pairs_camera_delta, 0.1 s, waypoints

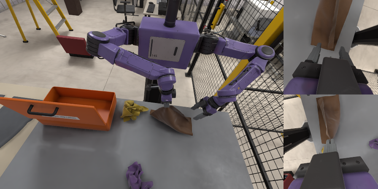R 139 57 725, 16 63 76, -9 78 -62, 2. L 330 116 806, -48 53 70, 4 -78 62, 62. Base. Camera 1657, 4 -62 -78

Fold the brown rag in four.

R: position x=+5 y=-24 z=-50 rotation rx=+0.6 ry=-1.7 rz=+1.3 grip=-2 | L: position x=+16 y=-12 z=-14 rotation rx=+0.1 ry=-4.0 rz=+0.4 grip=-7 | base forward=+0 left=+0 turn_left=+0.0
